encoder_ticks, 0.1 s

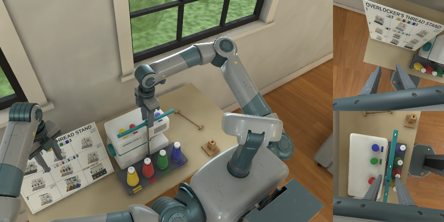R joints 118 9 -98 98 -63 83 -5, 513 60 352, 0 0 -100, -100 0 0, 43. L joints 133 71 -108 105 -71 108 -121, 485 480 403, 0 0 -100, 41 -91 0, 48. Torso joints 666. Base. Camera -146 424 1204, 56 -40 -72, -56 -83 3
3390,2151,930,3164,1326,2995,1994,43,3557,2853,820,3242,1241,3277,677,48,666,0,0,2048

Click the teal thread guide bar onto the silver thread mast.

3424,2181,958,3153,1362,3042,1968,72,3557,2852,821,3243,1241,3277,678,48,666,0,0,2048
